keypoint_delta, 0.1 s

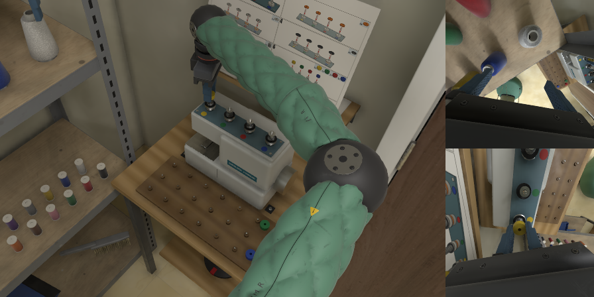R -20 739 785, 0 100 0, -29 0 -96, 25. L -413 455 696, 0 100 0, 100 0 7, 110. Camera 1715, 2 78 63, 100 -2 0

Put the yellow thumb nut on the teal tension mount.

R500500501513500485488500513 L500500500500500500500500500
